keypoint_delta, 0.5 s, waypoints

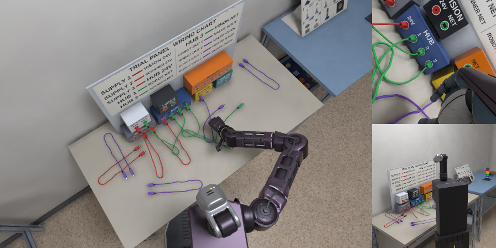R 130 1235 501, 4 94 34, -67 -23 70, 17, tips 13 19 105, 13 60 105, 5 36 62, -8 34 55, -18 33 50. Base. Camera 1322, -1 92 38, 100 1 0

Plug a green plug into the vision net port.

R571497471442508452480513462t500500500i500500500m500500500r500500500l501500499 B500500500
